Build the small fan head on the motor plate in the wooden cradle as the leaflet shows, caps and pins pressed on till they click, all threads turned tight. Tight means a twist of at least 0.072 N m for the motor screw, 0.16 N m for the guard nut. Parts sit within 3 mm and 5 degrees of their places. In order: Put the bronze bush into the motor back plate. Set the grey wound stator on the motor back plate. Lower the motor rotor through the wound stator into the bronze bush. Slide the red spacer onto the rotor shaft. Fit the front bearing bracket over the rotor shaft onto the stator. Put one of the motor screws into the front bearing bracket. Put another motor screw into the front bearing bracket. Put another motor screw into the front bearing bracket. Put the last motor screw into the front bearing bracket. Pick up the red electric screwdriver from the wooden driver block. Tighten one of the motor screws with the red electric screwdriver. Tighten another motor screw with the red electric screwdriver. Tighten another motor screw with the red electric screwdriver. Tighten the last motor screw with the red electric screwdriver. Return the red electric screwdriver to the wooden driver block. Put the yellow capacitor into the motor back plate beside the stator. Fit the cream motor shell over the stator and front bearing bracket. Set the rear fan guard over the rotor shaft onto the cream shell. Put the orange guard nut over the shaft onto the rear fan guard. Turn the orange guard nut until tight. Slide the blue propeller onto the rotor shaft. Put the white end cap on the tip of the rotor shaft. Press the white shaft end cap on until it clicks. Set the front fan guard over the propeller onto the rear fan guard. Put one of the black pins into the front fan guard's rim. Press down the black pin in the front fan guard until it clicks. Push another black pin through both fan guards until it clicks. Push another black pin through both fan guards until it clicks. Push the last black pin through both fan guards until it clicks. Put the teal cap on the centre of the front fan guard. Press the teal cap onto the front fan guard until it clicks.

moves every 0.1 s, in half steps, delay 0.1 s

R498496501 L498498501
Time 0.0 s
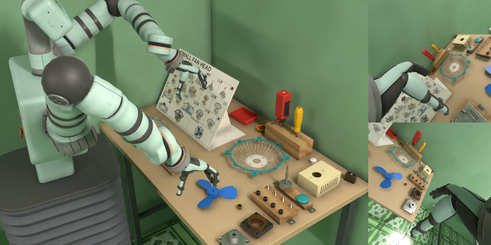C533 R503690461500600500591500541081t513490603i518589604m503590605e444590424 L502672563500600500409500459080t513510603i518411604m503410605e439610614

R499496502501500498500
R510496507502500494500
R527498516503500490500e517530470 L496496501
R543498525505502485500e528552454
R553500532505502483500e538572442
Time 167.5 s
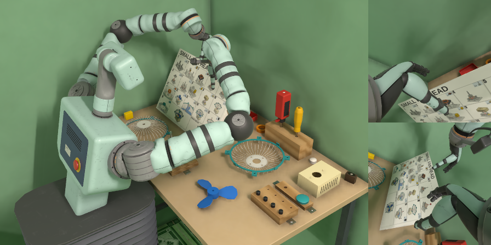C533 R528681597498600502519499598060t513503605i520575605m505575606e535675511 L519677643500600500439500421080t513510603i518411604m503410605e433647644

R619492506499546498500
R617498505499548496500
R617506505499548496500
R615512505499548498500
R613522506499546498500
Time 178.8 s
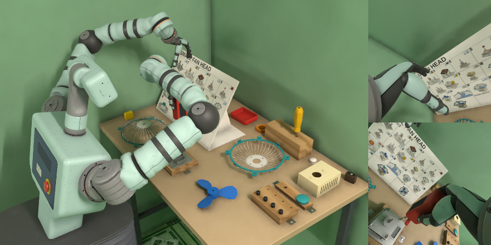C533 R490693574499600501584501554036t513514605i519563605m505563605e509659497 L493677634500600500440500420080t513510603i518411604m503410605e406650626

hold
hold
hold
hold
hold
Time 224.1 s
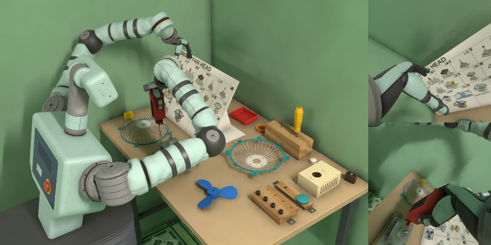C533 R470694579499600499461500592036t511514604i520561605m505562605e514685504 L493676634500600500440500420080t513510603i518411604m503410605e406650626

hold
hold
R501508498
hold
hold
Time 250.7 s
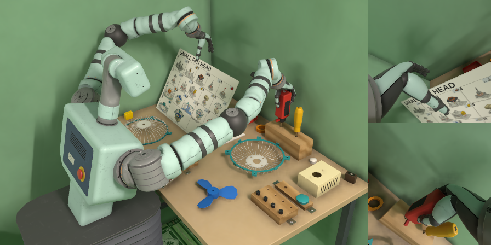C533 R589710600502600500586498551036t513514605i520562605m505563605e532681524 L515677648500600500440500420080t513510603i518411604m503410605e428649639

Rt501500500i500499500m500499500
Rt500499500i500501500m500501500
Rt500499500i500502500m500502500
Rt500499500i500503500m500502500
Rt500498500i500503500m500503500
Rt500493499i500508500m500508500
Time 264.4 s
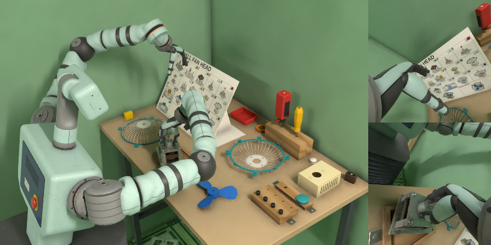C533 R479729571499600499407500536020t512523604i520557606m504555605e505699494 L489677617500600500440500420080t513510603i518411604m503410605e401649609

R503488526502530499500
R503488518502532499500t503528488m501488495
R500488513502534499500
R499488504502534499500
R499488498502538501500
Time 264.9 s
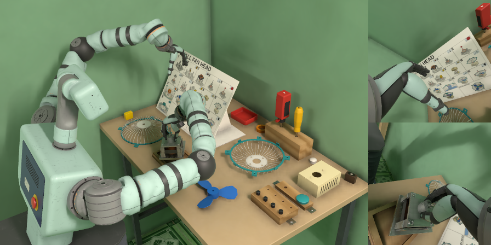C533 R480729576500600500422500562020t511523604i520557606m505555605e506699493 L489677617500600500440500420080t513510603i518411604m503410605e401649608

R499490496500546500500
R497490495500554500500
R497488495502564501500e514488473
R497488497502570501500e511478478
R497488497500574500500
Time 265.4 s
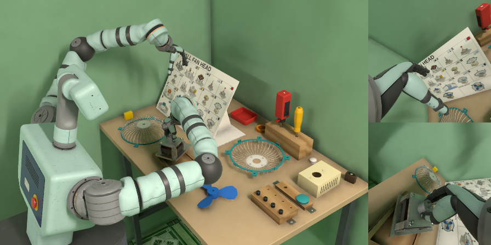C533 R480729576500600500460500592020t511523604i520556606m505555605e510696486 L489677617500600500440500420080t513510603i518411604m503410605e401649609

R499488496500576500500
R499488496500578500500
R499488498500578500500
R497488497500578500500t505528488i497482493
R497488497501578498500
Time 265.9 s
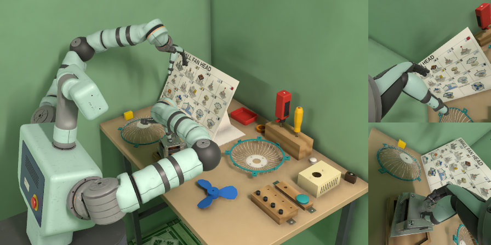C533 R480729576499600500539500592020t511523604i520556606m505555605e507681489 L489677617500600500440500420080t513510603i518411604m503410605e401649609

R497488497501578498500
R499488498500574500500
R499488498498568499500
R499486496499560498500
R499486496499550498500
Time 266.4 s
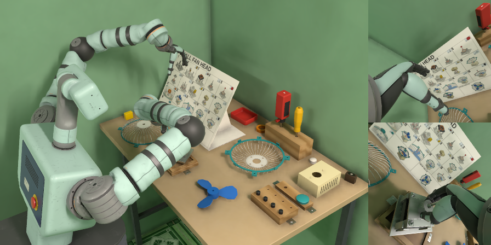C533 R480729576499600500585501553020t512523604i520556606m505555605e498671498 L489677617500600500440500420080t513510603i518411604m503410605e401649609

R499488498500540500500
R497492497500522500500
R499496496
R499498496t505528488
R499498496
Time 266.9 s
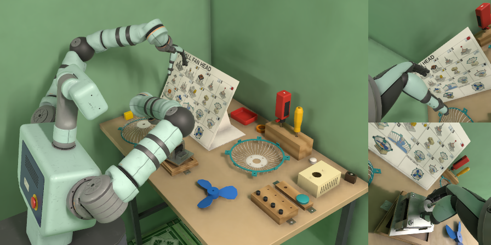C533 R480730576500600500595500532020t512523604i520556606m505555605e491666504 L489677617500600500440500420080t513510603i518411604m503410605e401649608

R497498497
R497498497500502500500
R499496496
R499496496500500500500
hold
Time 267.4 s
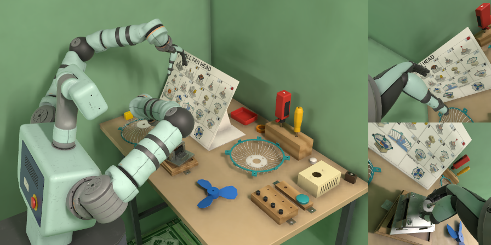C533 R480732576500600500595500531020t513523604i520556605m505555605e491667504 L488677617500600500440500420080t513510603i518411604m503410605e401649608

hold
R501488496
R502484494500504500500
R502482494500516500500
R502484494500528500500
R500486492500534500500
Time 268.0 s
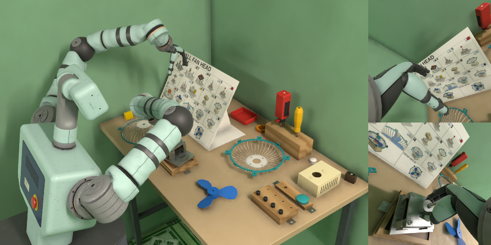C533 R481731576500600500598500520020t513523604i520556606m505555605e488665506 L489677617500600500440500420080t513510603i518411604m503410605e401649608

R502488492501534498500
R499492496501522496500
R497494495500508492500
R493496496500502492500
R493496496500500494500
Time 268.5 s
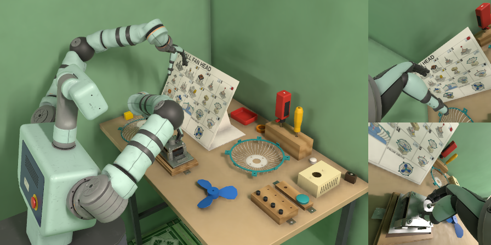C533 R481732575504600500600496503020t513523604i520556606m505554605e483663509 L489677617500600500440500420080t513510603i518411604m503410605e401649608

R493494496
R495492496501500498500
R495490496
R494490498
R494490498
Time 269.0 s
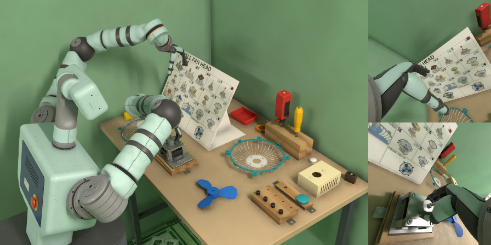C533 R480732575506600499600494503020t513523604i520556605m505554605e481663510 L489677617500600500440500420080t513510603i518411604m503410605e401649608

R492490498
hold
R494490498
R497492497501500502500e510514501
R497492495501500504500e515518498
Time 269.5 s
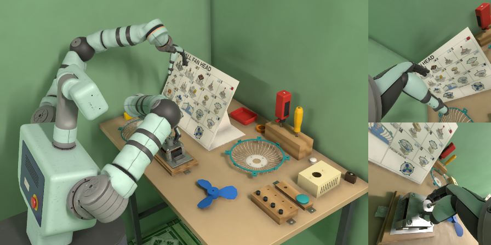C533 R479732576506600500600494503020t513523604i520556606m505555605e482664511 L489677617500600500440500420080t513510603i518411604m503410605e401650608

R499494496501500504500e510514501
R499494498501500504500e504504499
R499494498501500504500
R499494496501500504500
R499494496501500504500
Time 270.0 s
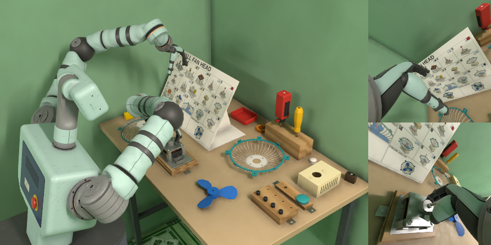C533 R480733576503600500600497503020t513523604i520557606m505555605e483665510 L489677617500600500440500420080t513510603i518411604m503410605e401650609

R501496496
R501496496501500502500
hold
R501496496499500502500
hold
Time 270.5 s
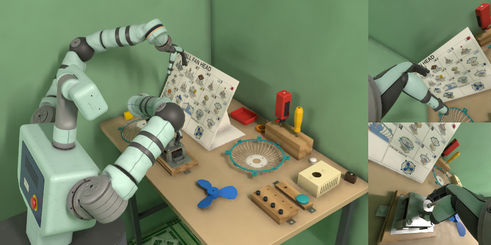C533 R480733576501600500600499503020t513523604i520556605m505554605e484666509 L488677617500600500440500420080t513510603i518411604m503410605e401650608

hold
R499494496
R499498496t502522492i498487496m500492497
Rt501508498i499495499m500497499
Rt500499500i500501500m500501500
Rt500499500i500501500
Rt500499500i500502500m500502500
Rt500498500i500502500m500503500
Rt500494500i500505500m500506500
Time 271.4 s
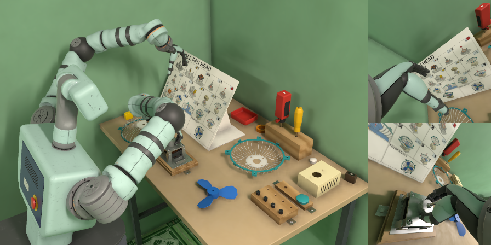C533 R480734575500600500600500503025t513520604i520559606m505556605e484666509 L488677617500600500440500420080t513510603i518411604m503410605e401650608

Rt500489500i500510500m500511501
Rt500492500i500508500m500509500
Ri500504500
Rt500499500
Rm500501500
